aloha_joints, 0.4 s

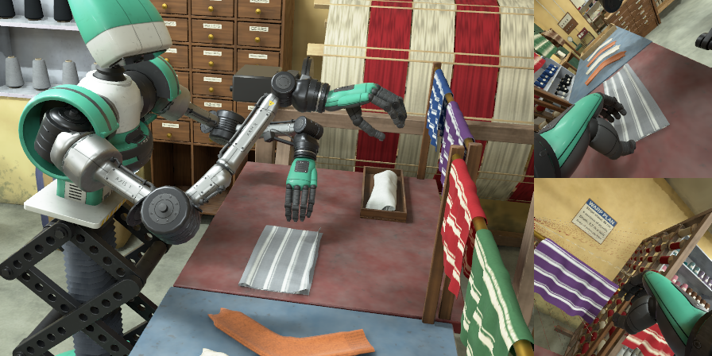R joints 73 23 -36 97 7 -69 39, 704 -121 1172, 71 0 -70, 70 -1 71, 32, tips 15 24 124, 21 70 125, 4 70 125, -13 71 122, -27 73 110. L joints 56 38 -43 96 87 -81 -49, 498 91 861, 0 -5 -100, -1 100 -5, 50, tips 15 -14 124, 21 -79 125, 4 -80 125, -13 -79 121, -28 -81 109. Torso joints 210. Base. Camera 653 -1243 1513, -15 91 -39, 98 18 3
[0.969, 0.661, -0.751, 1.673, 1.525, -1.407, -0.852, 0.52, 0.015, -0.014, 0.124, 0.021, -0.079, 0.125, 0.004, -0.080, 0.125, -0.013, -0.079, 0.121, -0.028, -0.081, 0.109, 1.280, 0.401, -0.627, 1.699, 0.119, -1.205, 0.687, 0.33, 0.015, 0.024, 0.124, 0.021, 0.070, 0.125, 0.004, 0.070, 0.125, -0.013, 0.071, 0.122, -0.027, 0.073, 0.110, 0.210, 0.000, 0.000, 0.000]

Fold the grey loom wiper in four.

[0.948, 0.677, -0.749, 1.721, 1.522, -1.399, -0.826, 0.52, 0.015, -0.014, 0.124, 0.021, -0.079, 0.125, 0.004, -0.080, 0.125, -0.013, -0.080, 0.122, -0.028, -0.081, 0.109, 1.280, 0.401, -0.627, 1.699, 0.119, -1.206, 0.687, 0.33, 0.015, 0.023, 0.124, 0.021, 0.070, 0.125, 0.004, 0.071, 0.125, -0.013, 0.070, 0.122, -0.027, 0.073, 0.110, 0.210, 0.010, 0.003, 0.000]
